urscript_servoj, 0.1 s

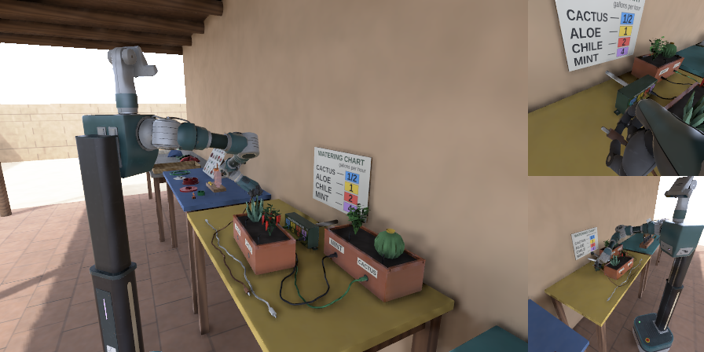R joints 78 37 -109 85 -136 93 -6, 610 -280 166, 47 -14 -87, -24 -97 2, 1, tips 17 35 106, 19 57 107, 6 45 62, -10 42 56, -22 42 51. Torso joints 892. Base. Camera -773 -872 626, 91 36 -23, 37 -93 -1
servoj([1.3581, 0.6473, -1.9031, 1.4768, -2.3756, 1.6161, -0.1122])
rq_move(251)
set_thumb([0.017, 0.035, 0.106])
set_index([0.019, 0.057, 0.107])
set_middle([0.006, 0.045, 0.062])
set_ring([-0.010, 0.042, 0.056])
set_little([-0.022, 0.042, 0.051])
set_torso([0.892])
set_base([0.000, 0.000, 0.0000])

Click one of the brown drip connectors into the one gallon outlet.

servoj([1.3349, 0.6949, -1.8842, 1.3828, -2.2779, 1.5380, -0.2541])
rq_move(255)
set_thumb([0.019, 0.048, 0.098])
set_index([0.022, 0.043, 0.100])
set_middle([0.006, 0.045, 0.063])
set_ring([-0.011, 0.042, 0.057])
set_little([-0.021, 0.042, 0.050])
set_base([0.000, 0.000, -0.0001])
